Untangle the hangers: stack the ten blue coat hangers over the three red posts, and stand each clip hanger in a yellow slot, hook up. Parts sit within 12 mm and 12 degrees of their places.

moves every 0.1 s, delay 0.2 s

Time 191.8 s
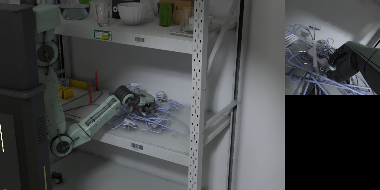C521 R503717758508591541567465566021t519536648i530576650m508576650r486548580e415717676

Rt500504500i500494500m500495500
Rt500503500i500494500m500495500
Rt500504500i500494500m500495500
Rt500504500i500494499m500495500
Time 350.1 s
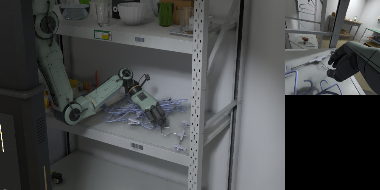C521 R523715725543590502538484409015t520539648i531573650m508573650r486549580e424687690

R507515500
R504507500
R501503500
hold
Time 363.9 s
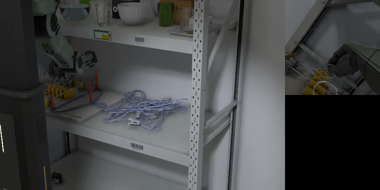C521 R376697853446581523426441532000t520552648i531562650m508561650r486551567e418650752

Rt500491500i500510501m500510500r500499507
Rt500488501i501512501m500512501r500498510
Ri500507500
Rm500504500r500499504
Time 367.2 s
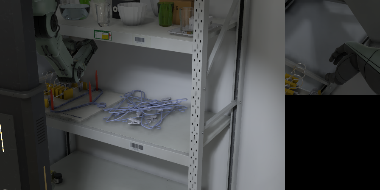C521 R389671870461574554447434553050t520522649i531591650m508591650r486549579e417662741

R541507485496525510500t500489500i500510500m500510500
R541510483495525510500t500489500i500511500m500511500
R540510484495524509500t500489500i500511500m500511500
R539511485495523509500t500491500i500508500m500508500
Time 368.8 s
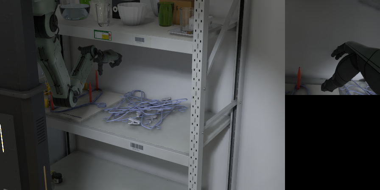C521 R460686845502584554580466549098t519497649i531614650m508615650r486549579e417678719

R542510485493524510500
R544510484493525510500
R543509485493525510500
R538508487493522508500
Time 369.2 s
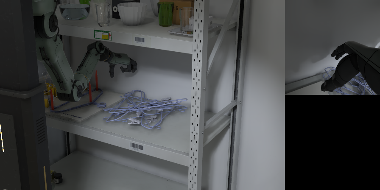C521 R479691838507590544597484519098t519497649i531614650m508615650r486549579e423672727

R525506491495514505500
R513503494497507503500
R505500497498503501500
hold
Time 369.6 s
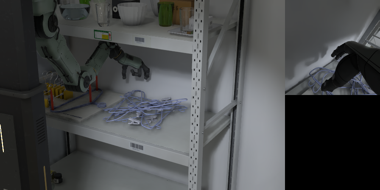C521 R493694833507593535600495493098t519497649i531614650m508615650r486549579e429666734

hold
hold
R500502500
R500506500e500506500
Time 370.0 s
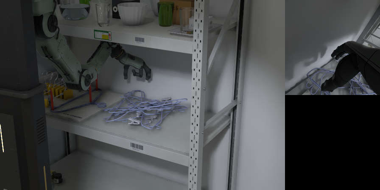C521 R494694833507594534600496492098t519497649i531614650m508615650r486549579e429665734

R500514500e500515500
R500521500e500521500
R500525500e499522499
R500525500e499521499
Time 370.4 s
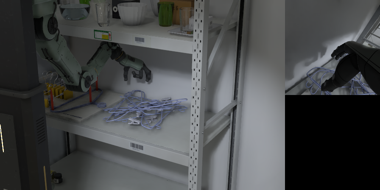C521 R494699833507594534600495492098t519497649i531614650m508615650r486549579e429671734

R500522500e500520500
R500518500e500520500
R500512500e500518501
R500505500
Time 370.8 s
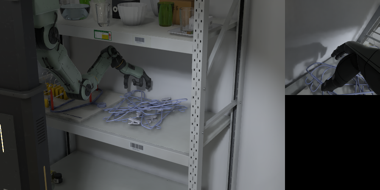C521 R494709833507594534600495492098t519497649i531614650m508615650r486549579e429680734

hold
hold
hold
hold
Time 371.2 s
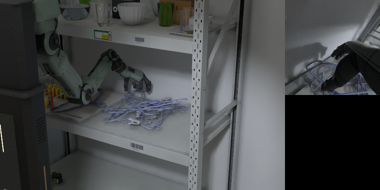C521 R494711833507594534600495492098t519497649i531614650m508615650r486549579e429682734

R500506501
R500513502
R501518503500501500500
R501519505
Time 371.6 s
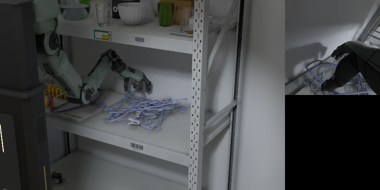C521 R494713833507594534600495492098t519497649i531614650m508615650r486549579e429682734

R501515505
R501510503
hold
R500501500
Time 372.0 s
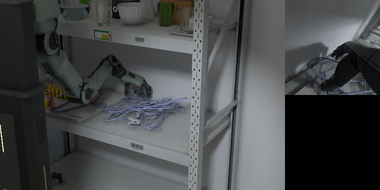C521 R495721835507594534599496491098t519497649i531614650m508615650r486549579e429682735

hold
Rt500501500
Rm500498500
Rt500503500i500497500m500495500
Rt500504500
Ri500497500m500495500
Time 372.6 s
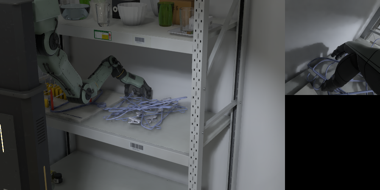C521 R495721835507594534599496491097t519497649i531614650m508614650r486549579e429682735

Rt501504500i500497500m500495500
Rt501504500i500497500m500499500
Rt501505500i500497500m500501500
Rt500502500i500497500
Rt501500500i500497500
Ri500497500
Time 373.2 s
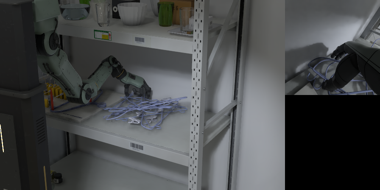C521 R494721835507594534599495491088t519501648i531607650m508610650r486549579e429682735

Ri500497500
Ri500496500
hold
Rt501505501i500501500m500499500
Rt501509501i500499500m500497500r500500499
Rr500500497
Rt501508501i499497500m500496500r500500497
Rt501509501i499496500m500495500r500500497
Rt501510501r500501497
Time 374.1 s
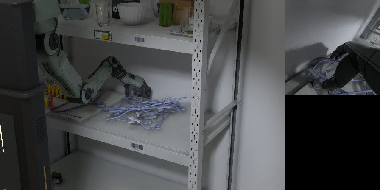C521 R494721835507594534599495491085t519502649i531604650m508609650r486549577e429682735

Rt501511500i500496500m500495499
Rt501512500i500496500m500494499r500501498
Rt501513500i500495500m500493499
Rt501515501i499494500m500492500r500500498
Rt501516501i499493500m500491500
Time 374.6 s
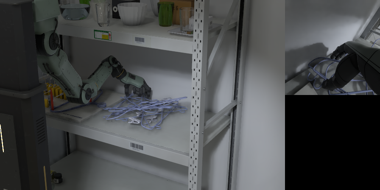C521 R495721835507594534599495491083t519503649i531602650m508609650r486550572e429682735

Rt501517500m500490499
Rt502518500i500493500r500501499
Rt502519500m500489499r500501499
Rt502520500m500488499r500501498
Rt502522499i499494499m500487498
Rt502523499m500485498
Rt502524499i499494500r500500499
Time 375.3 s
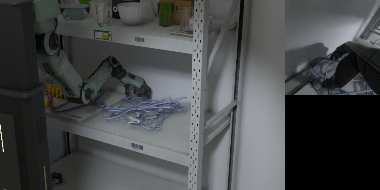C521 R495721835508594534599495491080t519505649i531598650m508609650r486551570e429682734

Rt502525499i499493500m500484498r500500499
Rt502526499m500483498r500500499
Rt502527498i499492499r500501499
Rr500501499
hold
Rr500500499
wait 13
Rt501526499
hold
hold
hold
Ri498492500
hold
hold
hold
hold
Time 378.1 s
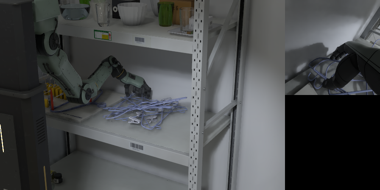C521 R495721835508594534599495491079t519505649i531598650m508609650r486552567e429682735

hold
hold
hold
hold
hold
Rm501483498
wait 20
Rm500483498
hold
hold
hold
hold
hold
hold
hold
hold
hold
hold
hold
hold
hold
hold
hold
hold
R500496498502502499500
R500491495505503498500
R501485492507504496500t501526498
R501481491508506495500
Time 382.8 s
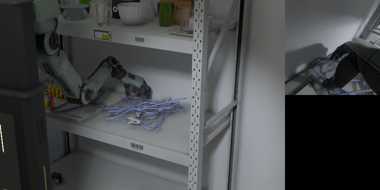C521 R495720834510592537599494489079t519505649i531598650m508609650r486552567e428684733

R501480490509507494500
R501480489509507494500
R501480490509507494500
R502480490509507494500
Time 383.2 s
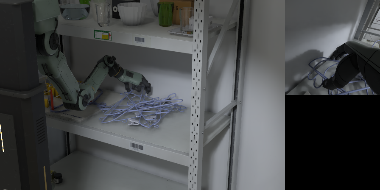C521 R496710830521585548597489478079t519506649i530599650m508610650r486552567e425689727

R502480490510507493500
R501480490510507493500
R501480490509507494500
R501481490509507494500
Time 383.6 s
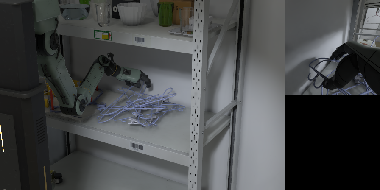C521 R497701826534574558593484466079t519506649i530599650m508610650r486552567e422692722

R501480490509508494500
R502480490509508494500t500525499
R503480491510508494500
R505482491509509496500
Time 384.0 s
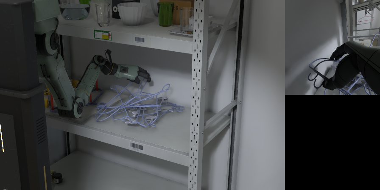C521 R498692822546562563587482454079t519506649i530598650m508610650r486552567e420694720

R510486492507512500500t501525498i500491499m500483498
R516489494506514503500t501522497i500486498m500484498
R519490494506515506500t502522496m500482497
R521490494506515507500t504523497m500481497
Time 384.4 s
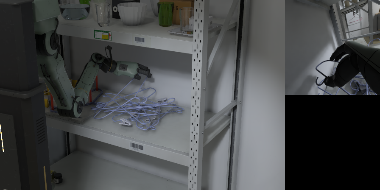C521 R503685818557554561578488438063t516515649i530591650m508603650r486552567e421692723

R521490495506515507500t506525497m500483497
R521491495506515506500
R521491495505515506500
R521491493504515506500
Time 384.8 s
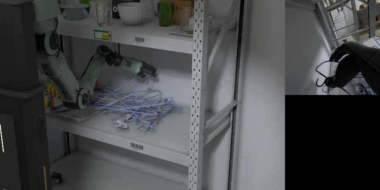C521 R512680815565555553562502422062t516513648i531589650m508601650r486552567e427685732

R519492491502513503500t506525497
R517494491499510499500
R514496492498507498500
R510497495499505498500
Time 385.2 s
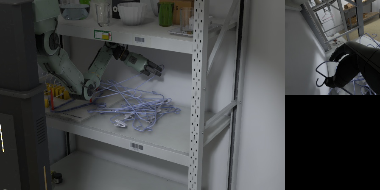C521 R520677810572556542547506412062t517513649i531589650m508601650r486552567e432677738

R505499497t501519496i499491499m500488499
Rt500512497i500491499m500491499
Rt498488504i501504502m500503503r500497513
R500500500t498487505i501504502m500504503
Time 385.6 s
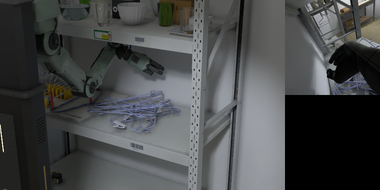C521 R523676809574555538543505410014t522544644i529575648m508580647r486552567e434676739

Rt498493503i501500501m500500502
Rt499504500i500496500m500496500r500500502
Rt500506500i500496500m500495500
Rt500505500i500497500m500495500
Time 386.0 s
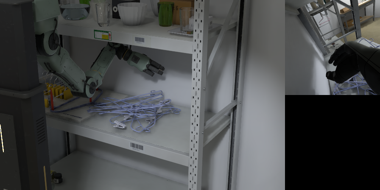C521 R523676809574555538543505410025t519535648i531577649m508581650r486549580e434676739

Ri500496500m500495500
Rt500504500i500496500m500495500
Ri500496500m500495500
Rt500504500i500496500m500495500
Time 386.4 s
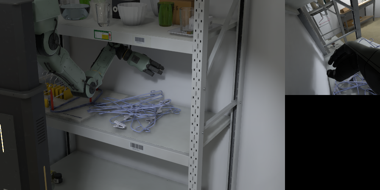C521 R523676809574555538543505410014t520540649i531572650m508575650r487549580e434676739

Rt500504500i500496500m500495500
Rt500504500i500496500m500495500
Rt500504500i500496500m500495500
Rt500504500i500496500m500495500
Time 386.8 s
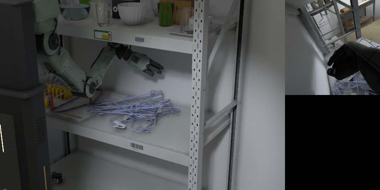C521 R523676809574555538543505410004t520545649i531567650m508568650r487549580e434676739

Rt500497500i500503500m500503500
Rt500492500i500508500m500508500
Rt500489500i500511500m500511500
Rt500489500i500511500m500511500
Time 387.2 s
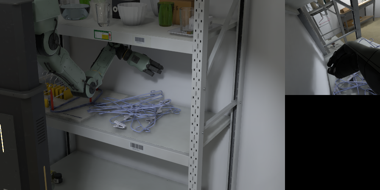C521 R523676809574555538543505410006t520544649i531568650m508569650r487549580e434676739

Rt500489500i500511500m500511500
Rt500489500i500511500m500511500
Rt500489500i500511500m500510500
Rt500489500i500511500m500510500
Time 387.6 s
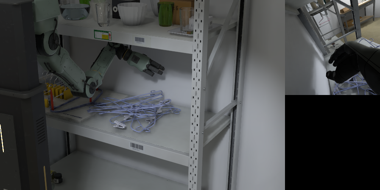C521 R523676809574555538543505410034t520530649i531583650m508584650r487549580e434676739

Rt500489500i500511500m500510500
Rt500489500i500510500m500511500
Rt500489500i500510500m500511500
Rt500489500i500510500m500510500
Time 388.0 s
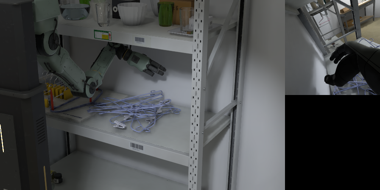C521 R523676809574555538543505410062t520516649i531597650m508597650r487549580e434676739

hold
hold
hold
hold
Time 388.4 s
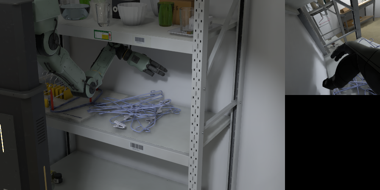C521 R523676809574555538543505410083t519505649i531607650m508607650r487549580e434676739

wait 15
R496497499
R491494497
R482489493
R477486490499501498500
R481487489499502492500
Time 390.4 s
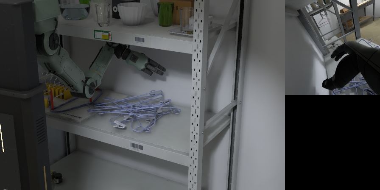C521 R519673807574555538543505410083t520505649i531607650m508607650r487549580e432678739

R489489490500503486500
R496491490500504481500
R498492490499504479500
R499494493499502484500
